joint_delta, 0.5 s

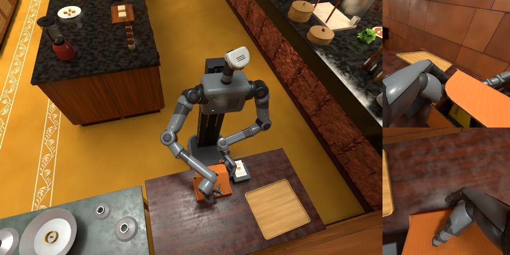R joints 50 46 -58 85 75 -70 83, 603 -115 100, -40 58 -71, 66 -35 -66, 95, tips 17 -9 123, 29 102 125, 6 102 125, -13 40 67. L joints 19 24 -76 98 -47 -84 162, 491 -20 108, 74 -41 -53, -56 -82 -14, 7, tips 19 -35 124, 25 -63 127, 6 -55 125, -14 -42 57. Torso joints 729. Base. Camera 882 -341 1419, -52 9 -85, 13 99 2

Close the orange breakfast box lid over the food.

R487510500518492507509499t500500501i500500500m500500500r500500500 L498507500510502504495523t499514500i501488498m500484500r500501505 B500500500
